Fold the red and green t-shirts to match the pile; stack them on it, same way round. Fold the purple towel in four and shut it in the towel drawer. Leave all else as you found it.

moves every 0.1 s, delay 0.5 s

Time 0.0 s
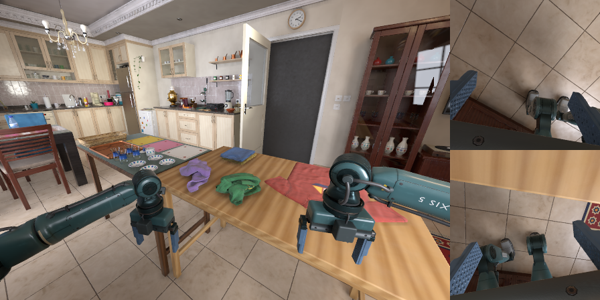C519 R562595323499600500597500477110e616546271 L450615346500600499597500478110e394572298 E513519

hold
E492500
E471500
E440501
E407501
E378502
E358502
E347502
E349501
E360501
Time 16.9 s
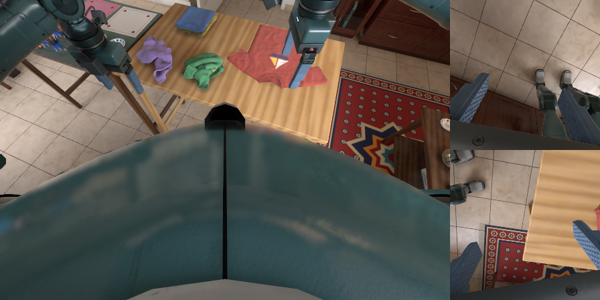C565 R544581341500600500501500600110e606536300 L429595338500600499598500478079e383555282 E500566

L513494501500516500500e503489508
L512494501500516500500e504491508
L512494501500517500500
L512494501500516500500
L513493501500516500500e505493508
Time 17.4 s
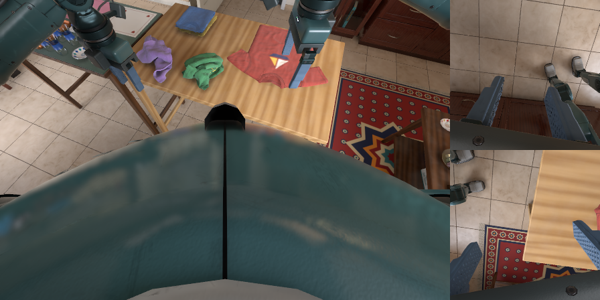C565 R544581341500600500501500600110e606536300 L437592339500600499585500448050e386554287 E500566

L513493501500516500500e504488508
L512494502500517500500e505490508
L512494501500516500500
L512494501500516500500
L513494501500516500500e506493507
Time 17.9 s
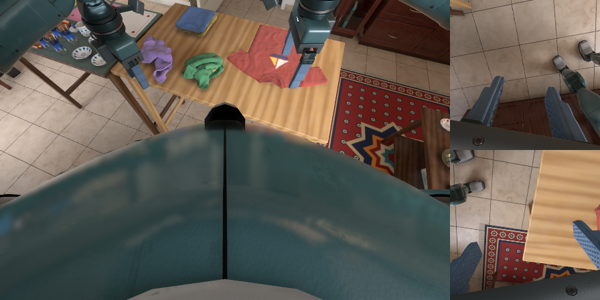C565 R544581341500600500501500600110e606536300 L443589340500600500566500425050e389550291 E500566

L513494501500517500500e505488507
L513493501500516500500e507489508
L512493501500516500500
L512494501500516499500
L512494501500516499500
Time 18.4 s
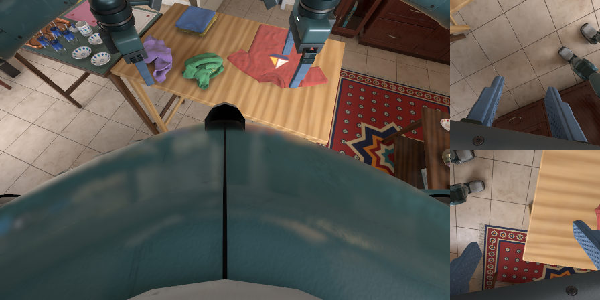C565 R544580341500600500501500600110e606536300 L450585340500600500540500409050e393546296 E500566

L511494501500515500500
L508496501501510500500
hold
L500500500500500500500
hold
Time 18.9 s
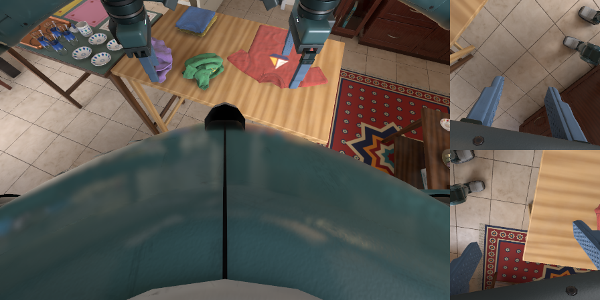C565 R544581341500600500501500600110e606536300 L456582341500600500511500401050e396543299 E500566

B501500499
B507501492
B519503480
B534504465
B547505453
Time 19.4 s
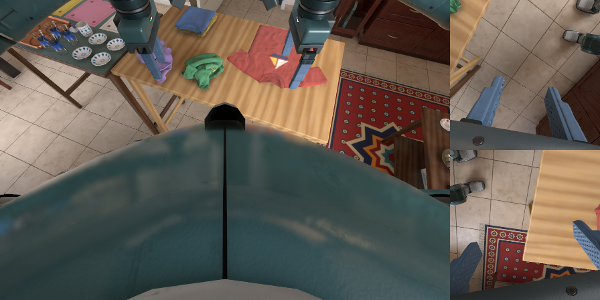C565 R544581341500600500501500600110e606536300 L459581341500600500500500400050e398543301 E500566

B556505444
B561506437
B562506435
B561506437
B555505443
